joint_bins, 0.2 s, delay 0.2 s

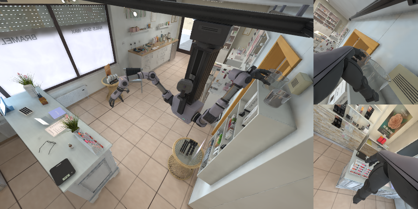R joints -22 146 66 -21 52 163, 592 -424 598, 0 0 -100, 100 0 0, 96, tips 15 -12 123, 26 105 124, 5 106 125, -16 106 122, -40 102 103. L joints 142 13 68 -133 -66 64, -98 435 1055, -33 93 -18, 94 31 -14, 96, tips 15 16 120, 26 -110 122, 5 -111 122, -17 -111 119, -41 -106 100. Torso joints 786. Base. Camera 922 416 1401, -53 -50 -68, -73 68 7

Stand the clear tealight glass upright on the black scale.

128 128 128 128 128 128 255 128 128 128 128 128 128 128 128 128 128 128 128 128 128 128 130 133 126 131 129 130 255 128 141 125 128 121 126 128 124 128 128 128 128 128 128 128 128 128 128 128
